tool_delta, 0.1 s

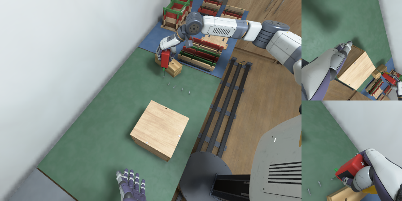R 64 583 573, -2 100 -1, -100 -2 9, 35, tips 22 23 124, 21 75 126, 3 71 125, -12 65 122, -27 68 109. L -51 490 36, 31 15 94, 42 -91 1, 30, tips 55 -104 75, 27 -144 97, 4 -154 102, -18 -145 97, -40 -123 85. Base. Camera 773, -3 88 47, 100 3 0

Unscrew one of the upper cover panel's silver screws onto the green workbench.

R503501506500500500485t502539484i499473493m501487495r500500500l500500500 L500500499500500500501t501500500i500500500m500501500r500500500l500499499 B500500500
